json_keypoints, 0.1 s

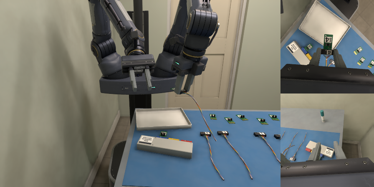R 566 -9 192, 81 11 -57, 12 -99 -1, 36. L 511 135 159, -23 -14 -96, -50 86 0, 34. Camera 1121 -28 374, -94 2 -35, 3 100 -3
{"right": {"points": [468.3, -21.4, 260.8, 562.4, 19.1, 192.4, 569.2, -36.4, 191.7]}, "left": {"points": [539.1, 152.0, 274.7, 497.3, 158.6, 159.2, 524.7, 111.6, 159.4]}}

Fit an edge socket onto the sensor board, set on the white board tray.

{"right": {"points": [488.9, -55.3, 247.4, 583.5, -16.9, 179.3, 590.1, -67.3, 179.0]}, "left": {"points": [505.6, 130.4, 275.0, 474.1, 116.6, 159.5, 487.1, 101.2, 159.6]}}
